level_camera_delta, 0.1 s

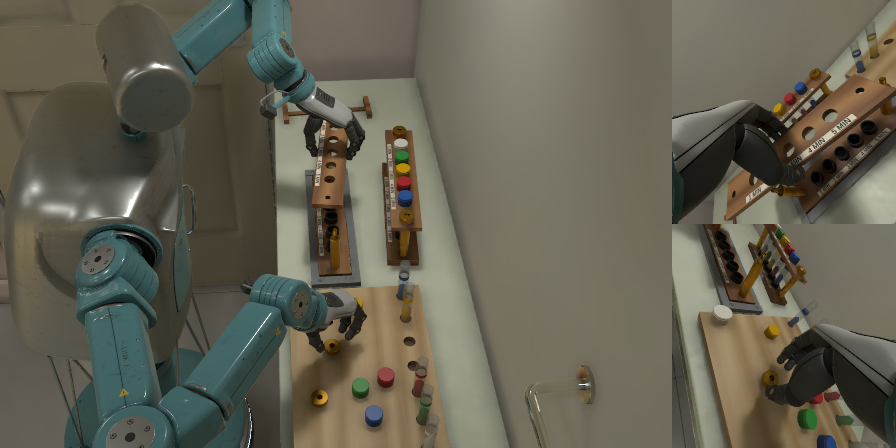R -1 1010 721, 0 100 0, 78 0 62, 37, tips 15 21 124, 21 73 126, 4 73 126. L -3 910 1082, 1 100 1, -100 1 5, 51, tips 15 -14 124, 21 -80 125, 4 -80 125. Base. Camera 1066, 0 72 70, 100 0 0

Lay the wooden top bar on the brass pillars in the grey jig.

R500500500500500500499t500500500i500500500m500500500 L499508460499488500485t500484498i500510499m500506499 B500500500
